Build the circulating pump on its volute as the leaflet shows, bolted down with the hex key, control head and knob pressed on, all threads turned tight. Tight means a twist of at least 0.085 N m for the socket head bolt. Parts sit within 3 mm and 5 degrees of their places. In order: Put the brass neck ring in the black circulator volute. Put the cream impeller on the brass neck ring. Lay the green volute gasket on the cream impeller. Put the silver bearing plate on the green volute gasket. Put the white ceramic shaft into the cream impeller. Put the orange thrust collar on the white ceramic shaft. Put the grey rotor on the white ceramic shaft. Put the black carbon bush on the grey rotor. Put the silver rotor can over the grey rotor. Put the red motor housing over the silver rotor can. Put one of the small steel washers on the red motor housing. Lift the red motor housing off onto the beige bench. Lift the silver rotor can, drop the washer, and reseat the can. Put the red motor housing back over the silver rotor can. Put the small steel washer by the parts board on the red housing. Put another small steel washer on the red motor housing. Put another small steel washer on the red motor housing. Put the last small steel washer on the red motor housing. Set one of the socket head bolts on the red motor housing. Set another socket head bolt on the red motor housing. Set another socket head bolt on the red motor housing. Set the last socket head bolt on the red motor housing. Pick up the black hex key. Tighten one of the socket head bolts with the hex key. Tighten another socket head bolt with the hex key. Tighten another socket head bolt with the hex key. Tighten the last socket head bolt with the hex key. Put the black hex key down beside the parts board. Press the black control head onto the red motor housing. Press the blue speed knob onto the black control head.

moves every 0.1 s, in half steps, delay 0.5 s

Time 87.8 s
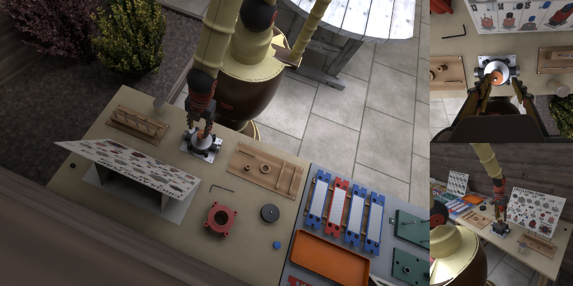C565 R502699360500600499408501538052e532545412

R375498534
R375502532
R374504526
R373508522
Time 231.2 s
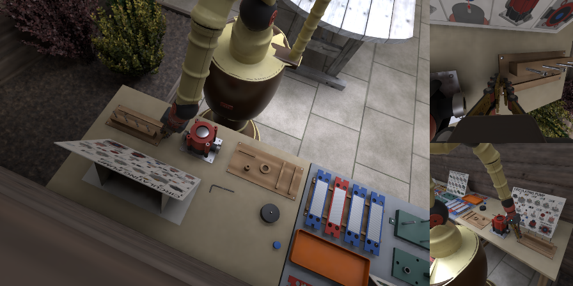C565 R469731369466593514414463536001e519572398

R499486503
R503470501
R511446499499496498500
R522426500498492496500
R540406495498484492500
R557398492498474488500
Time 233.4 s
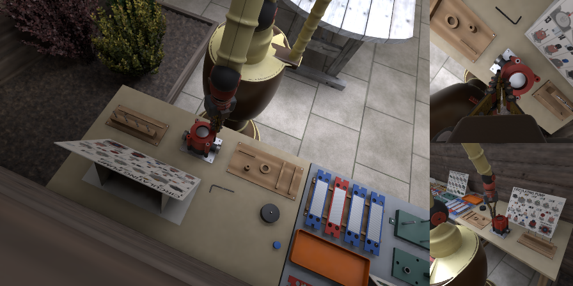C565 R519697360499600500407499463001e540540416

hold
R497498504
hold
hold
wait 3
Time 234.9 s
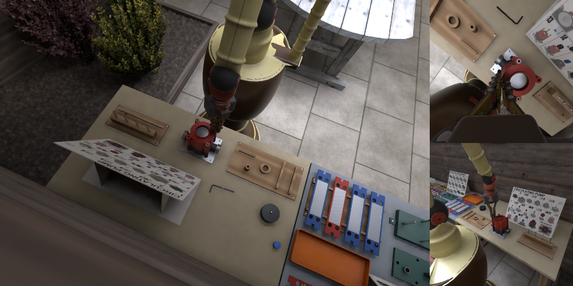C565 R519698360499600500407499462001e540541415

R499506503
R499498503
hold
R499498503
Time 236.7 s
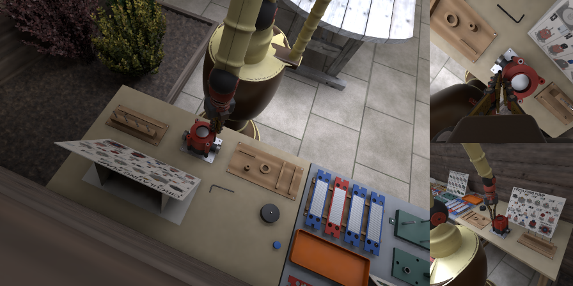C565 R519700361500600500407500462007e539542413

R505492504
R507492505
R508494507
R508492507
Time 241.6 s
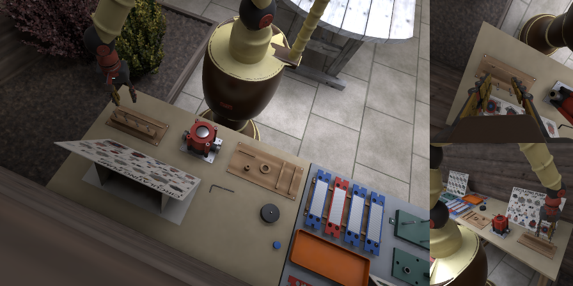C565 R430701388502600500600498503050e495553419

R502514499
R503504501
hold
hold
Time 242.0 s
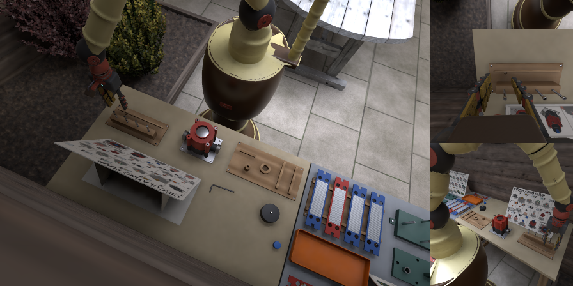C565 R420716391501600500593499463050e483564417

hold
R503496501
R504494500
hold
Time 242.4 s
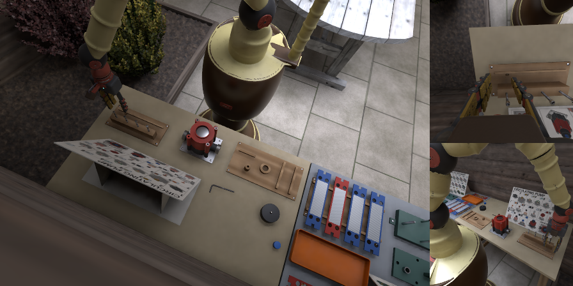C565 R420719391501600500592499462050e480567417

R504496500
hold
hold
hold
hold
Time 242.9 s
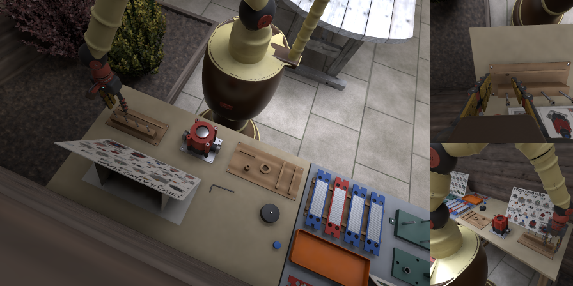C565 R420719391501600500593499462050e480567417

hold
R504506498501502502500
R504518495
R505532497
R502536499
R503532501
R503520501
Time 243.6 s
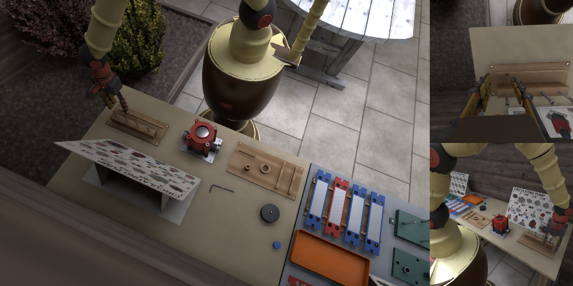C565 R420719391501600500592499462050e480567417

hold
hold
R503496501
hold
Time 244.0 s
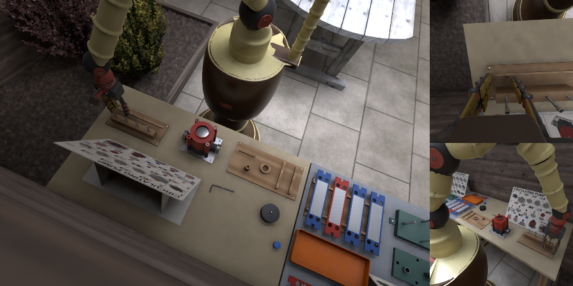C565 R420726390500600500592500461050e478571415

R503496501500502500500
R503500501
R503502501
R503504501
R503496501
hold
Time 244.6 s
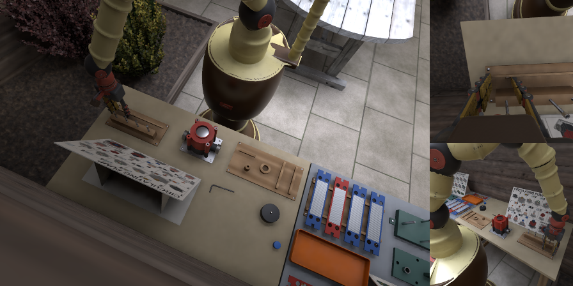C565 R420728390500600500592500461050e476573414

hold
hold
hold
hold
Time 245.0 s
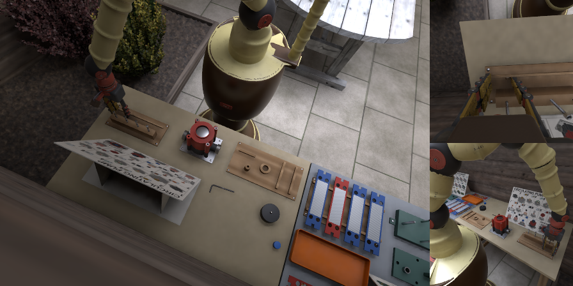C565 R420729390500600500592500461050e476574414

hold
R501498502
R499502503
R499504503
R501504502
R503496501
hold
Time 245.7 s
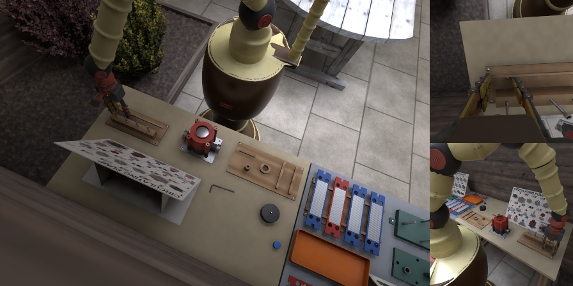C565 R420729390500600500592500461050e476574414

hold
hold
hold
hold
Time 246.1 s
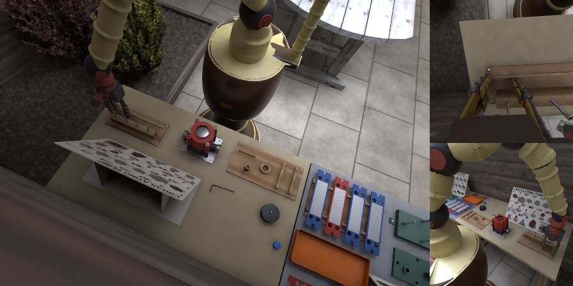C565 R420729390500600500592500461050e476574414

R501498502
R499500503
R497500504
R495500503
R493500504
R493500504
R492500506
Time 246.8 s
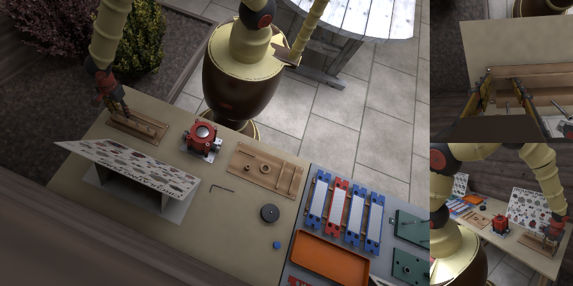C565 R420729390500600500592500461050e476574414

R492500506
R490500507
R490500507
R490502507
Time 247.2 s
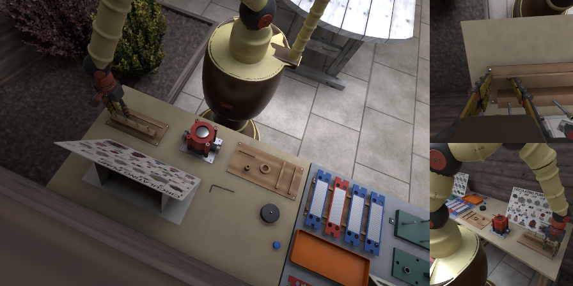C565 R419729391500600500592500461050e475575415

R488502507
R488502507
R489502508
R489502508
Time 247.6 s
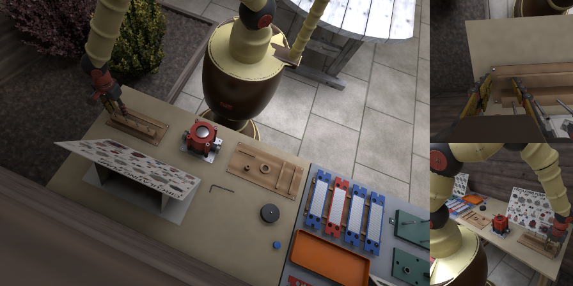C565 R416729392501600500592499460050e474575415

R489502508
R489502508
R489502508
R488502507
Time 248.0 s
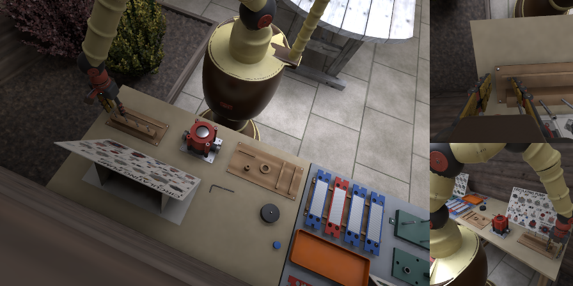C565 R414729393501600500592499460050e473576416

R489502506
R490502507
R490502507
R490502507
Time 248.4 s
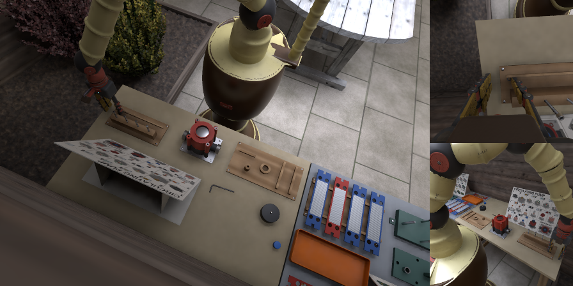C565 R411729394501600500592499460050e471577417

R494502506
hold
R501500502
R503496501498500501500
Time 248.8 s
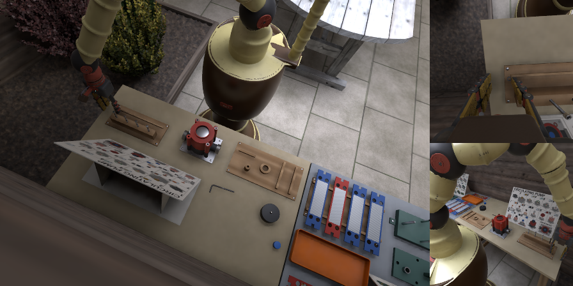C565 R408729395501600500592499461050e470578417

R507490501498500496467
R509492500493500483500
R512494496487500471500
R511498494483500464500
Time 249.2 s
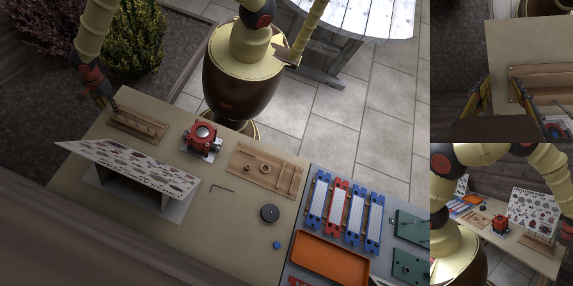C565 R407729396501600500592499460050e469579418

R511498494482500462500
R509496495485500472500
R506496499491500482500
R506494499495500491500
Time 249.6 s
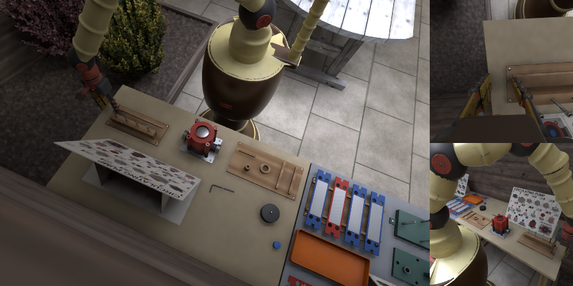C565 R408729396506600498592494460050e468579419

hold
R503496501
hold
hold
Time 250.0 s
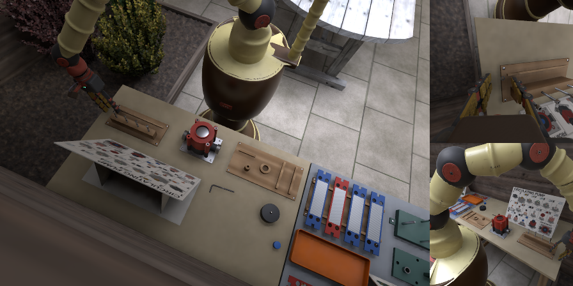C565 R409729394530595487587468463048e460588422

hold
hold
hold
hold
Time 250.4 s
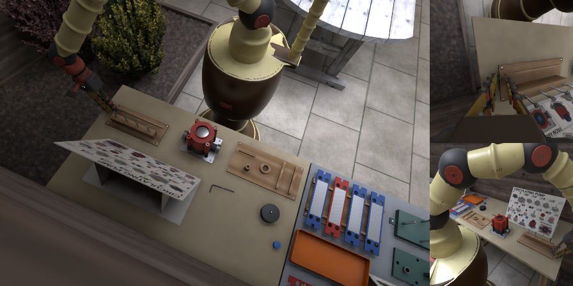C565 R410729394533593485586464463017e459589423

R504498500
R506502499500498500500
R506506499
R504506500
R503506501
R503496501
hold
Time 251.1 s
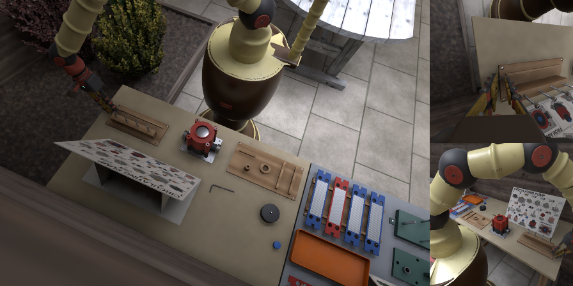C565 R410729394533593485586463463017e459589423

hold
hold
hold
hold
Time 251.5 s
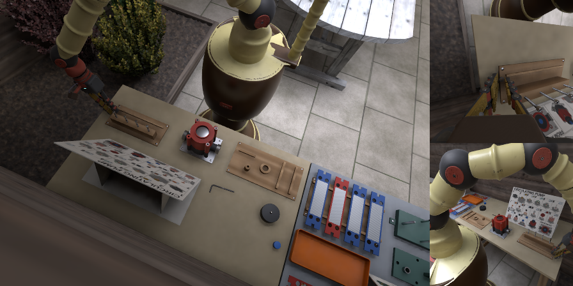C565 R410731394534593486586463464017e458590422

hold
hold
hold
hold
R503498501
R503500501500500500483
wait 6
R506498499
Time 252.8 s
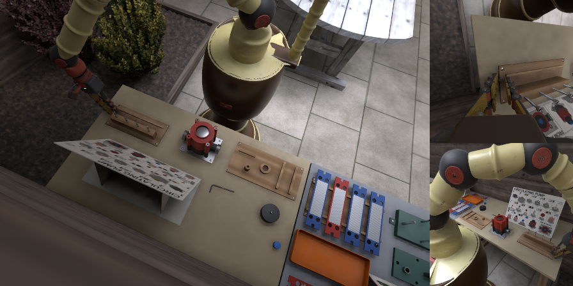C565 R410730394534593486586463464016e458590422

hold
hold
hold
hold
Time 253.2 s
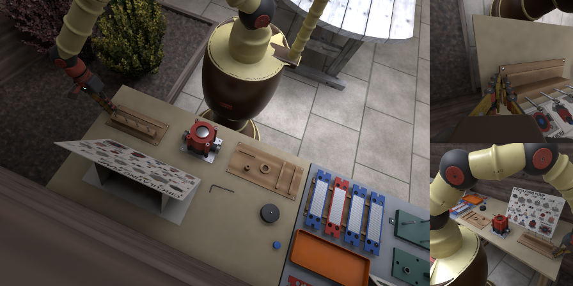C565 R410731394534593486586463464002e458591422

R506494499
R506490499500502500517
R508488498503502505500
R506488499504500512500
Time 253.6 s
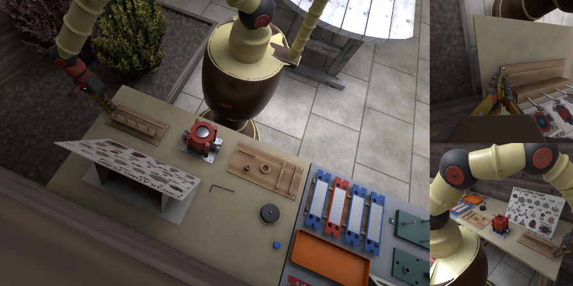C565 R409731394533593486586464464000e458590422

R509490500505500513500
R506492499505500513500
hold
R503496501
hold
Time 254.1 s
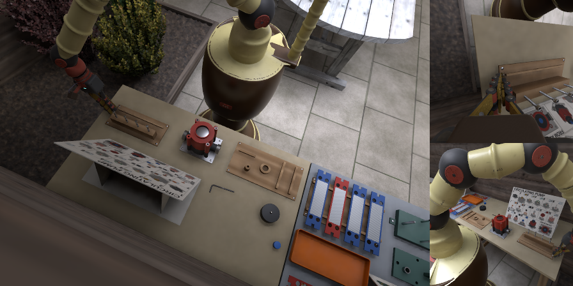C565 R410730394532594487586466463000e460589422

R503496501
hold
hold
hold
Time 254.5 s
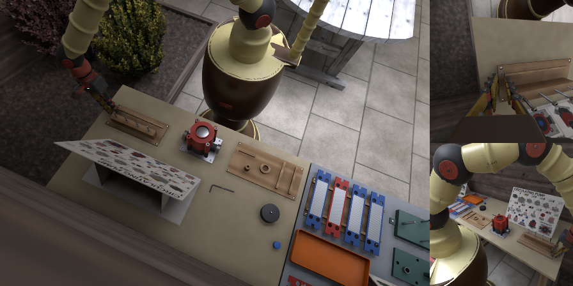C565 R411729393524597490589474462017e463584421

hold
hold
hold
hold
hold
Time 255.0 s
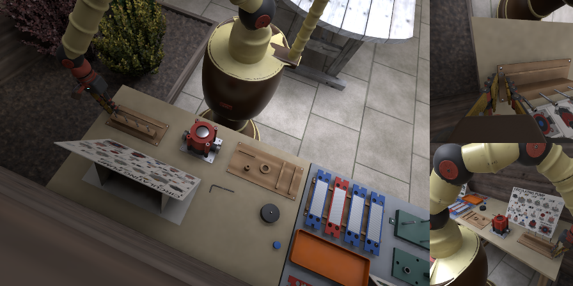C565 R411729393524596490589474462017e463584421

hold
R500496509
R499496516501500502500
R498496522
R499496523
R498498526
R499500528
hold
R500502525504496500507
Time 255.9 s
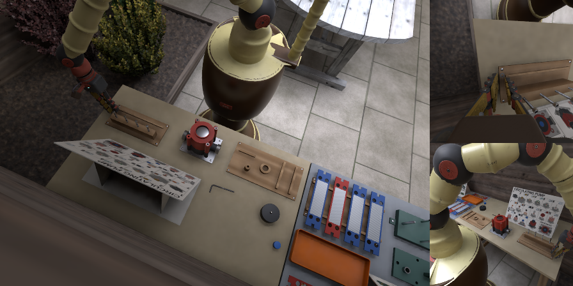C565 R411729395524597490589474462017e463584421

hold
hold
hold
hold
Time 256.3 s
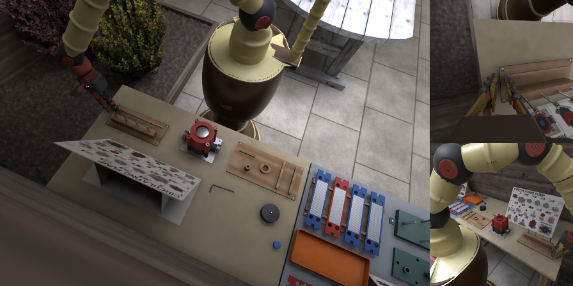C565 R410729395523596488588474461020e463584423

hold
R500502530
R501504531
R501496502500500500500
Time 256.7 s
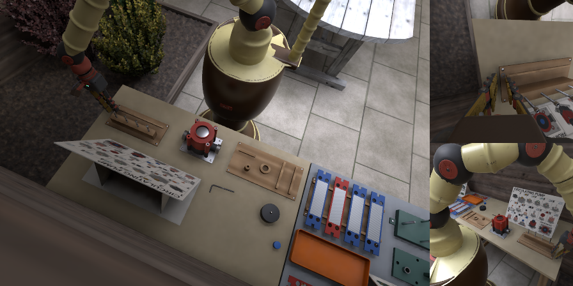C565 R410729395524596486588473461021e462584424

hold
hold
hold
hold
hold
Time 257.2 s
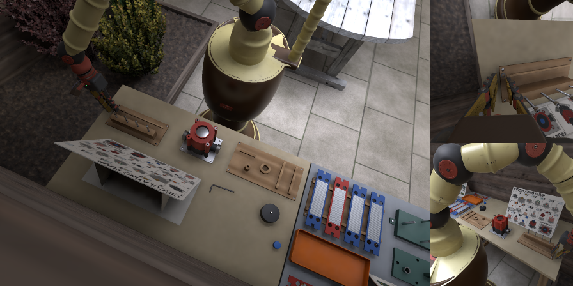C565 R410729395524596486588473460020e462584424

R504496503
R504498507
R504498507
R504498507
